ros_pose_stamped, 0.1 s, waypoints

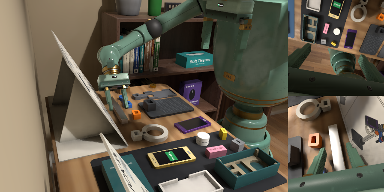R 573 -84 28, 4 71 -70, 100 -6 0, 46. L 398 184 292, 0 0 -100, 0 -100 0, 110. Base. Camera 837 647 432, -40 -81 -42, -90 42 5
right_pose: {position: {x: 0.5733, y: -0.0843, z: 0.0283}, orientation: {x: -0.673, y: -0.632, z: -0.280, w: 0.264}}
right_gripper: {position: 0.0460}
left_pose: {position: {x: 0.3982, y: 0.1839, z: 0.2923}, orientation: {x: -1.000, y: 0.000, z: 0.001, w: 0.000}}
left_gripper: {position: 0.1100}
base: {forward: 0.0000, left: 0.0000, turn_left: 0.000}

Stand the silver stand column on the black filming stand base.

right_pose: {position: {x: 0.5736, y: -0.0835, z: 0.0150}, orientation: {x: -0.675, y: -0.632, z: -0.276, w: 0.263}}
right_gripper: {position: 0.0120}
left_pose: {position: {x: 0.3981, y: 0.1839, z: 0.2921}, orientation: {x: -1.000, y: -0.001, z: 0.000, w: 0.000}}
base: {forward: -0.0002, left: -0.0002, turn_left: -0.001}
